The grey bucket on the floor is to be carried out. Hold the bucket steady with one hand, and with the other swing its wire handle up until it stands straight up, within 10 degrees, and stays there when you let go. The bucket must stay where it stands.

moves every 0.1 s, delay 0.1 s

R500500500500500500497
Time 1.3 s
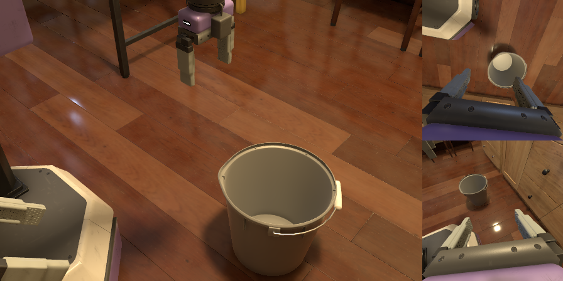C541 R449615331568563537552493415094e356535268 L496616429500600500567500575094e461500384

R503499504502501501500 L503499500500502500500
R507497510505503502494 L507497500501504499500e500496504
R513494519510505504500 L513495500502508499500e500493507
R519491527514507506495 L519492500504511498500e499489511
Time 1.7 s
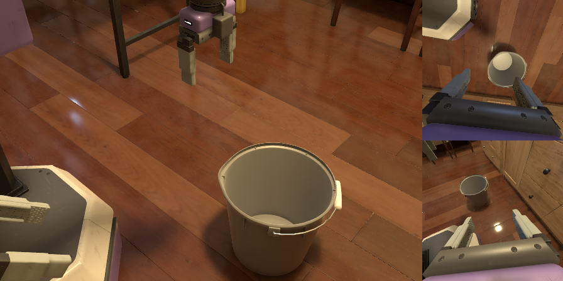C541 R450615333568563537551496414085e357535268 L498616429500600500568499573094e461500384

R524488533517509508500 L525490500505514498500e500488513
R527487537519510509494 L528489499505515497500e501488514
R527487538520511509500 L530489499505516497500e502492511
R527487538520511509494 L531488499505516497500
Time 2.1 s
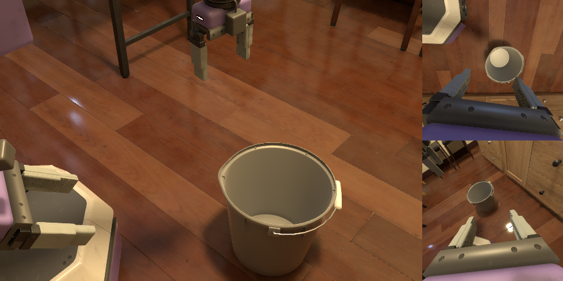C541 R458611343567561542542516411074e366537269 L505613429503600505578494562094e461496388

R527487538520511509500 L532488499505516497500
R528486538520510509494 L533487499505516497500
R528486538520510508500 L533487499505516497500
R528486537520510508495 L534487499505516497497
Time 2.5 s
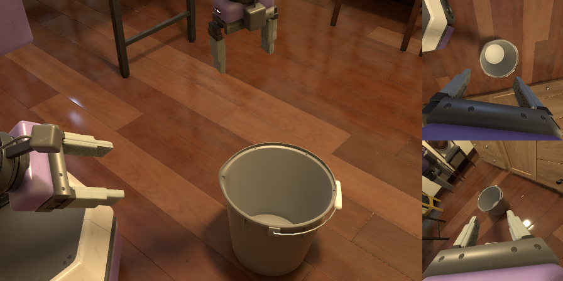C541 R467607356566558548528540413062e377542272 L515609429507599510588489547094e462496389

R527486537520511508500 L535486499505516497500
R527486537520511509494 L537486499505516497500
R528486537520511509500 L540485499505516497500e509502505
R528486537520510509495 L542484498505516497500
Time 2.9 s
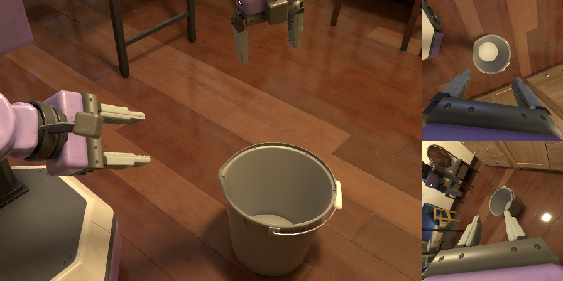C541 R475603368566554552513560421051e386549276 L527604429512598513594484529091e463497388

R528486537520510508500 L543483498505516497500
R528486537520511508500 L544482498505515497500
R528486537520511508500 L546482498504515497500
R528486537520511509500 L547482498504514497500e516511502
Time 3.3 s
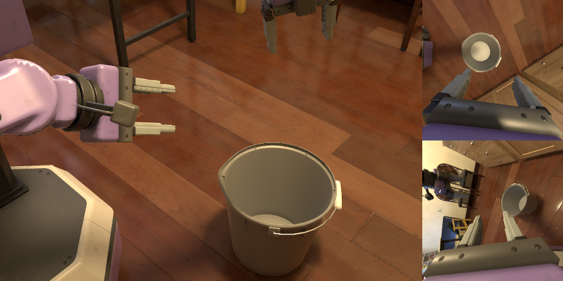C541 R484599380567549556498577436046e395557283 L540599428518597516597480512091e467498390

R528487537520511509500 L547482498504513497500e517514500
R528487537520511509500 L546481498504512497500e517519496
R527487535520510508500 L544482497503510497500e517522494
R525488532518510507500 L541483497503509498500e517523494
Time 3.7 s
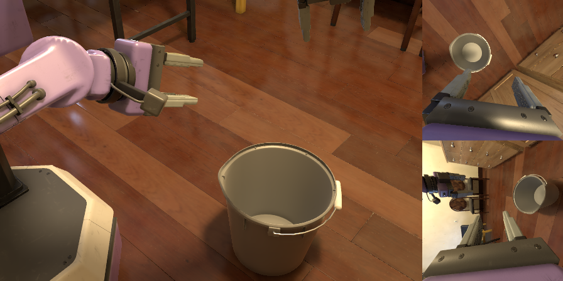C541 R493594392569543558483588455046e402567293 L555593428523596517597478497091e472503390

R521489528515508506500 L535486498502507498500e516519498
R517491522512507505500 L528489498502506499500e514515500
R511494515508504503500 L519493499e509511501
R506497508 L510496499e505507500
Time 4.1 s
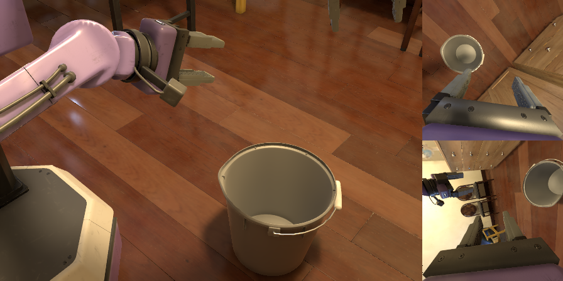C541 R500591401571538559472592473046e407574305 L567589427525595518596477488091e479510389

R502499503502501500500 Le502503500
L501499500
hold
hold
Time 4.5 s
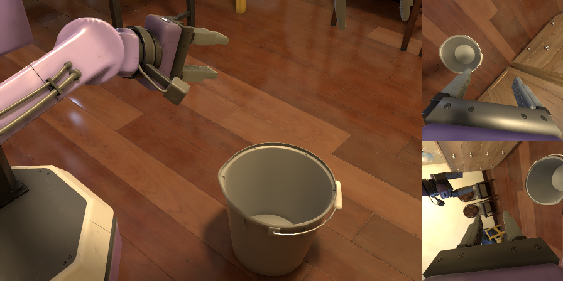C541 R501591402572537559472593475046e407575306 L568588427526595518596476487091e479511389

hold
R500501500 L500502500
R500505500e501502499 L500505500e500505500
R500509500e501507499 L500509500e499509500
R500514500e501512499 L500514500e499514500
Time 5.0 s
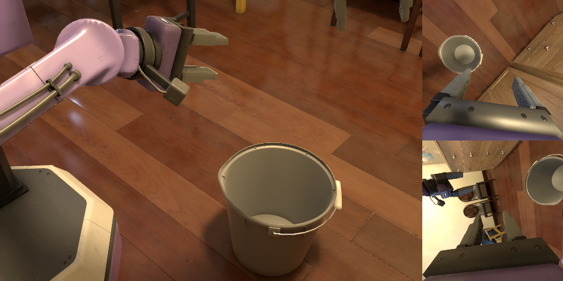C541 R501591402572537559472593475046e407575306 L568589427526595518596476487091e479511389

R500517500e500518500 L500517500e499518500
R500522500e500522500 L499521500e499522499
R500526500e500526500 L500526500e500526499
R500530500e499529500 L500530500e500528499
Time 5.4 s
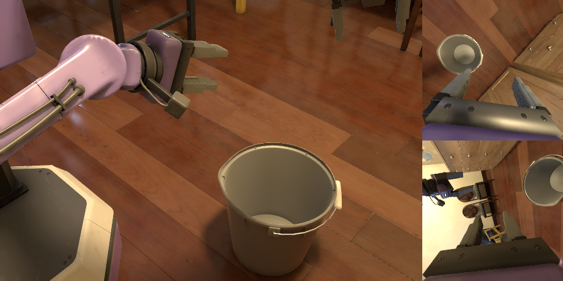C541 R501597402572537559472593475046e408580305 L568595427526595518596476487091e479516389

R500532500e499531501 L500533500e501529499
R500532500e499530501 L500532500e501529500
R500529500e500528500 L500529500e500528500
R500529500e500528500 L500528500e500528500
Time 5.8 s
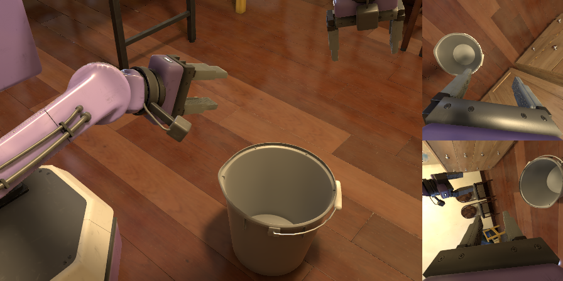C541 R501607402572537559472593475046e407590306 L568605427526595518596476487091e479525389

R500528500e500528500 L500527500e499528500
R499528500e500529500 L500528500e499528500
R499528500e500529500 L500528500e499528500
R499528500e500529500 L500529500e500528500
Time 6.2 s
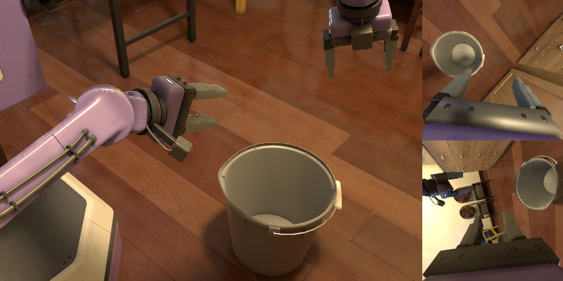C541 R501616402572537559472593475046e407599306 L568614427526595518596476487091e480535389

R500528500e500528500 L500527500e499528499
R500527500e500527500 L499527500e499527499
R500526500e500526500 L499526500e499527499
R500525500e500526500 L499526500e499526500
